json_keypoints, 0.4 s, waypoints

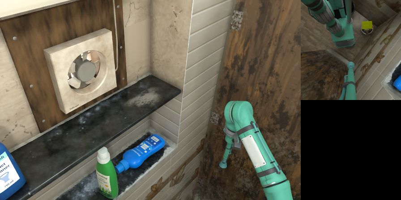R 366 113 100, 0 0 -100, 0 100 0, 40. Camera -314 456 1009, 78 -2 -62, -3 -100 1
{"arm": {"points": [365.6, 113.4, 220.1, 365.6, 83.4, 100.1, 365.7, 143.4, 100.1]}}

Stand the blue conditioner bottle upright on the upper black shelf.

{"arm": {"points": [367.7, 123.8, 222.6, 370.8, 94.7, 102.4, 368.8, 154.7, 102.8]}}
